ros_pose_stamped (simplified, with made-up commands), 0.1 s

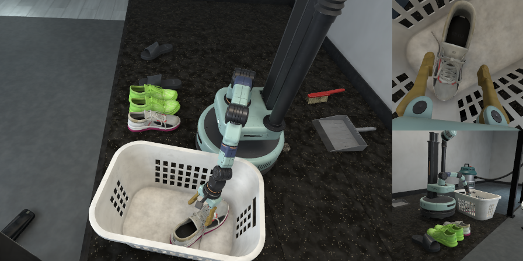R 240 382 136, 28 20 -94, 53 -85 -2, 92. Camera 375 775 1078, -13 -65 -75, -99 10 9
pose: {position: {x: 0.2399, y: 0.3816, z: 0.1364}, orientation: {x: -0.947, y: -0.270, z: -0.164, w: 0.058}}
gripper: {position: 0.0918}

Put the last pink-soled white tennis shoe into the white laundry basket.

pose: {position: {x: 0.2611, y: 0.3650, z: 0.1864}, orientation: {x: -0.950, y: -0.263, z: -0.163, w: 0.050}}
